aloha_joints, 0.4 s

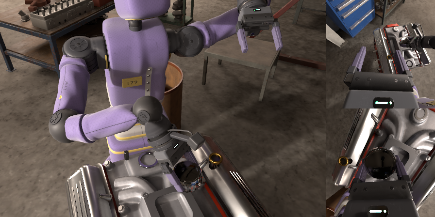R joints 87 20 -60 97 -124 82 26, 496 27 753, 45 38 -81, 64 -77 0, 59. L joints 44 103 25 126 -78 72 32, 366 241 985, 85 -16 -51, -21 -98 -3, 68. Torso joints 103. Camera 882 -137 1282, -75 21 -62, 28 96 -1
[0.763, 1.793, 0.435, 2.204, -1.367, 1.250, 0.560, 1.00, 1.514, 0.345, -1.042, 1.690, -2.161, 1.431, 0.460, 0.87, 0.103]

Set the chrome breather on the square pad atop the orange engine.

[0.765, 1.791, 0.434, 2.203, -1.368, 1.253, 0.559, 1.00, 1.436, 0.428, -1.045, 1.616, -2.199, 1.320, 0.390, 0.73, 0.103]
